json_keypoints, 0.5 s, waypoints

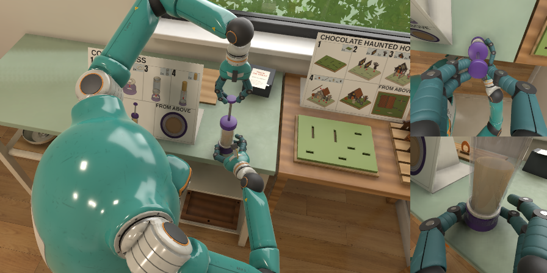R 402 128 27, 12 94 -33, 98 -7 16, 57, tips 0 -28 147, 12 54 146, -12 40 147. L 412 136 257, 0 -1 -100, 84 -54 1, 24, tips 0 22 145, 12 -21 146, -12 -19 146. Base. Camera 6 -465 954, 29 55 -78, 90 -44 3
{"right": {"points": [388.0, 15.8, 66.3, 364.2, 130.9, 20.6, 440.4, 125.6, 33.1], "thumb": [0.0, -27.6, 147.3], "index": [11.5, 54.1, 146.5], "middle": [-11.5, 39.7, 147.2]}, "left": {"points": [411.8, 137.0, 376.8, 431.0, 124.4, 257.0, 393.6, 148.4, 256.7], "thumb": [0.0, 21.7, 145.1], "index": [11.5, -20.8, 146.4], "middle": [-11.5, -19.0, 146.3]}, "base": [0.0, 0.0, 0.000]}

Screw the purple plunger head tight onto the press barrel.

{"right": {"points": [387.7, 15.8, 65.8, 371.2, 130.3, 21.4, 432.4, 126.1, 31.4], "thumb": [0.0, -12.3, 143.1], "index": [11.5, 53.7, 146.3], "middle": [-11.5, 16.2, 143.2]}, "left": {"points": [411.9, 137.5, 376.0, 410.8, 121.7, 256.1, 414.1, 151.3, 255.9], "thumb": [0.0, 0.2, 136.6], "index": [11.5, -1.7, 139.4], "middle": [-11.5, -2.5, 140.2]}, "base": [-0.2, 0.0, 0.000]}
